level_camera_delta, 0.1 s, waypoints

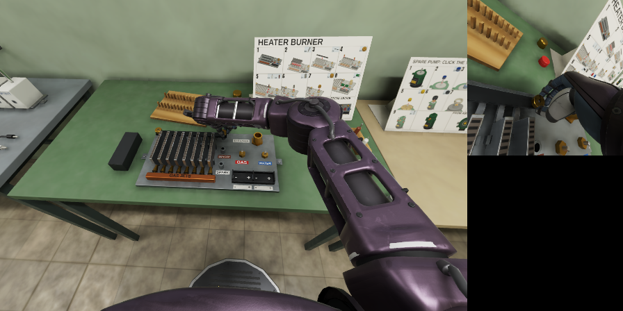R -34 485 465, 1 100 1, 50 -1 87, 11, tips 12 26 104, 20 53 105, 4 46 102, -9 36 47, -18 36 43. Base. Camera 534, 0 80 59, 100 0 0

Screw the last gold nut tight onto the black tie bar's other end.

R495499502500502501489t514529485i498482492m501496497r500499501l501499501 B500500500
